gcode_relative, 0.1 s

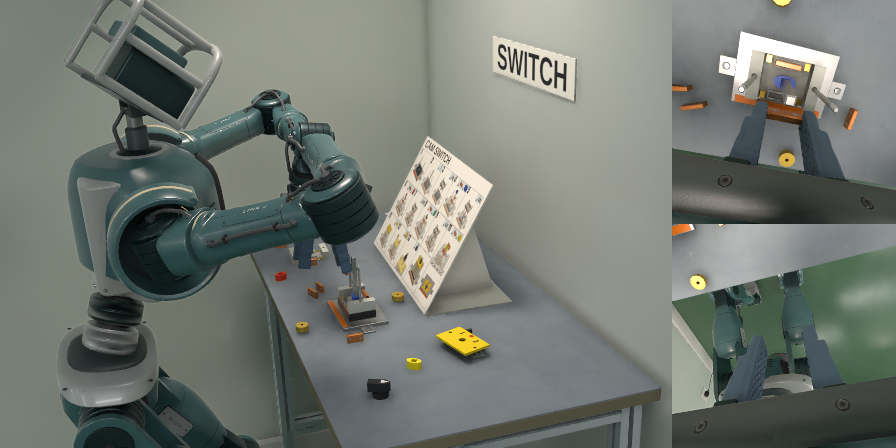R 276 -120 1023, -17 -1 -99, 0 -100 1, 33. L 393 62 919, 17 0 -99, 1 -100 0, 30. Base. Camera 29 -1456 1586, 21 91 -35, 97 -25 -7

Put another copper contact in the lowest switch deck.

T2 G91 G1 X-0.2 Y-0.2 Z-11.9 A0.0 B0.0 C0.0 S1.2
